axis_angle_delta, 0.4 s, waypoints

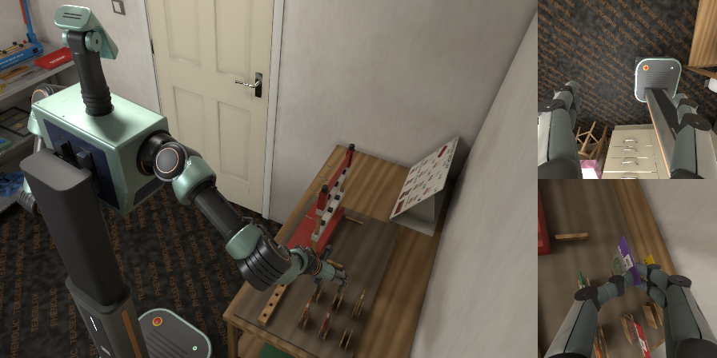R 361 -625 169, 56 -41 -72, -18 -91 37, 0, tips 0 1 141, 12 15 146, -12 16 147. L 242 255 186, 0 5 -100, -5 -100 -5, 126, tips 0 75 145, 12 -74 147, -12 -74 147. Base. Camera -488 -830 1329, 65 38 -66, 55 -84 5

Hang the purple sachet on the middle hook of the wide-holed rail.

right position: 4.6 7.2 2.1; rotation: 0.30 -0.90 -0.32 14.9; thumb: 0.0 0.4 -0.2; index: 0.0 -0.5 -0.2; middle: 0.0 -0.4 -0.1
left position: 0.0 0.0 0.0; rotation: -1.00 -0.06 0.04 0.1
base: 0.0 0.0 0.0
